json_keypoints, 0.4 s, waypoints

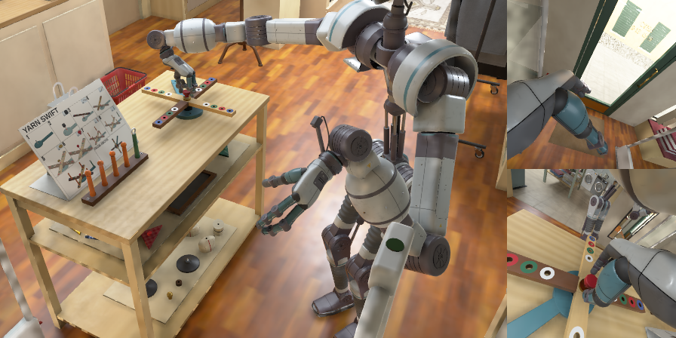R 483 -769 106, -2 4 -100, -49 87 4, 25, tips 21 27 153, 22 90 154, 8 54 93. L 619 341 383, 70 -44 -57, -47 -87 10, 119, tips 21 14 152, 30 -130 154, 6 -130 154. Base. Camera 1030 1157 1182, -33 -72 -61, -91 41 1
{"right": {"points": [484.8, -773.4, 226.3, 493.9, -788.2, 105.5, 471.7, -749.3, 107.4], "thumb": [21.2, 26.7, 152.9], "index": [22.0, 89.8, 154.3], "middle": [8.5, 54.1, 92.7]}, "left": {"points": [535.5, 393.8, 450.9, 586.0, 280.1, 389.6, 652.0, 401.7, 376.2], "thumb": [21.4, 13.6, 151.9], "index": [29.9, -129.6, 153.6], "middle": [5.8, -130.1, 154.5]}, "base": [0.0, 0.0, 0.000]}

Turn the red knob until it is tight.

{"right": {"points": [485.4, -773.2, 225.9, 493.3, -787.0, 105.2, 472.6, -750.7, 106.9], "thumb": [21.2, 29.7, 152.9], "index": [22.0, 86.8, 154.3], "middle": [8.4, 54.2, 93.2]}, "left": {"points": [535.8, 393.7, 450.6, 586.3, 280.0, 389.3, 652.3, 401.6, 375.8], "thumb": [21.3, 13.5, 151.9]}, "base": [0.1, -0.1, 0.000]}
